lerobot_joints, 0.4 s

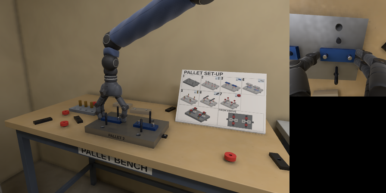R joints 86 52 -114 116 -67 -14 79, 612 -303 912, 0 0 -100, 30 95 0, 105, tips 0 -65 177, 15 63 178, -15 63 178. Torso joints 876. Base. Camera -187 -543 1239, 96 10 -26, 10 -99 1
{"j1.pos": 86.5, "j2.pos": 51.7, "j3.pos": -113.7, "j4.pos": 115.9, "j5.pos": -66.8, "j6.pos": -13.6, "j7.pos": 79.4, "grip.pos": 69, "thumb_x.pos": 0.0, "thumb_y.pos": -64.7, "thumb_z.pos": 176.8, "index_x.pos": 15.2, "index_y.pos": 62.7, "index_z.pos": 178.3, "middle_x.pos": -15.2, "middle_y.pos": 63.0, "middle_z.pos": 178.4, "t1.pos": 876.5, "forward.pos": 0.0, "left.pos": 0.0, "turn_left.pos": 0.0}

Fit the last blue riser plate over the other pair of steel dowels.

{"j1.pos": 88.5, "j2.pos": 51.9, "j3.pos": -112.2, "j4.pos": 116.3, "j5.pos": -69.1, "j6.pos": -11.4, "j7.pos": 79.9, "grip.pos": 76, "thumb_x.pos": 0.0, "thumb_y.pos": -72.8, "thumb_z.pos": 176.8, "index_x.pos": 15.2, "index_y.pos": 70.9, "index_z.pos": 178.4, "middle_x.pos": -15.2, "middle_y.pos": 71.2, "middle_z.pos": 178.4, "t1.pos": 876.5, "forward.pos": 0.0, "left.pos": 0.0, "turn_left.pos": 0.0}
